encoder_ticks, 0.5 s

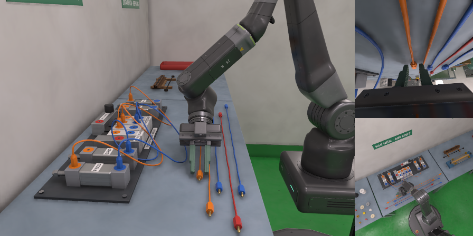R joints -10 35 97 62 59 60, 461 212 820, -1 77 -64, -100 -1 0, 24. Torso joints 320. Base. Camera 457 857 1194, 9 -93 -34, -100 -9 -1
1932,2442,3148,2756,2714,2733,24,320,0,0,2048

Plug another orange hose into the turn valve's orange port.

1932,2443,3148,2756,2714,2733,0,320,0,0,2048
